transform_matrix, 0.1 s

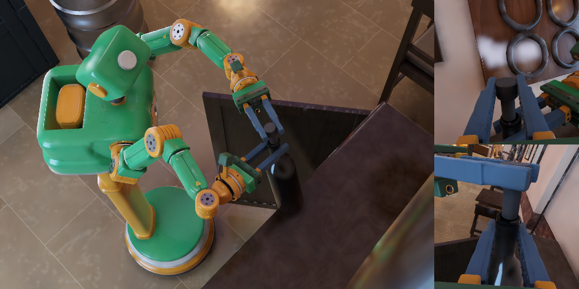R 473 -204 1460, 72 68 -16, 70 -68 23, 27. L 458 -206 1534, 36 -91 23, -92 -38 -8, 27. Camera 423 -767 2712, -7 41 -91, 100 -1 -8
right matrix: -0.044 0.697 0.716 0.473 0.278 -0.680 0.679 -0.204 0.959 0.229 -0.164 1.460; gripper: 0.027
left matrix: -0.165 -0.920 0.356 0.458 0.184 -0.384 -0.905 -0.206 0.969 -0.084 0.232 1.534; gripper: 0.027

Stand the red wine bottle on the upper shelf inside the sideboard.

right matrix: -0.045 0.697 0.715 0.474 0.279 -0.679 0.679 -0.204 0.959 0.230 -0.164 1.460; gripper: 0.000
left matrix: -0.166 -0.919 0.358 0.457 0.184 -0.386 -0.904 -0.205 0.969 -0.084 0.233 1.533; gripper: 0.000
